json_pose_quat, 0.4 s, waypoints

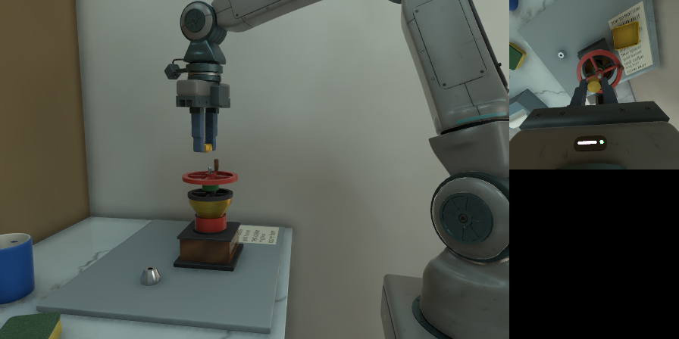R 517 -124 249, 1 0 -100, -26 -97 0, 27. Camera 258 504 316, 24 -96 -17, -97 -25 1
{"arm": {"position": [0.517, -0.124, 0.249], "rotation": [0.001, 0.992, -0.129, 0.004], "gripper": 0.027}}

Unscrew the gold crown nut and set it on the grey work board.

{"arm": {"position": [0.580, -0.046, 0.249], "rotation": [0.000, 0.961, -0.275, 0.001], "gripper": 0.000}}
